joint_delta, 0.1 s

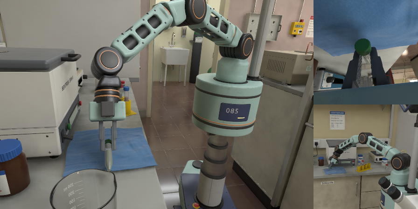R joints 49 67 6 56 27 45 -79, 643 -499 24, 47 10 -88, -24 97 -2, 15. Torso joints 277. Camera 1068 -389 311, -94 1 -34, -1 100 4

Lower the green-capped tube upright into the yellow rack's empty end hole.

R489415476576450497462494
